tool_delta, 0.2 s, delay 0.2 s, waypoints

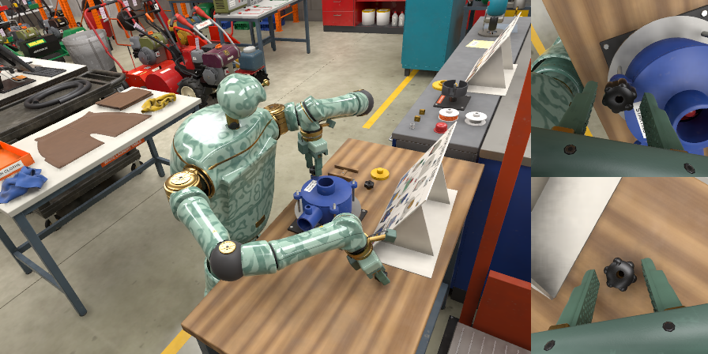R 206 836 691, 45 89 9, 19 0 -98, 48. L 70 704 1038, 0 100 1, 41 1 -91, 49. Base. Camera 1717, -8 57 82, 99 13 0

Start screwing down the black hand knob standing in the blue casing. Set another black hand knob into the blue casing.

R498500505500500500500 L500500505500500500500 B500501500
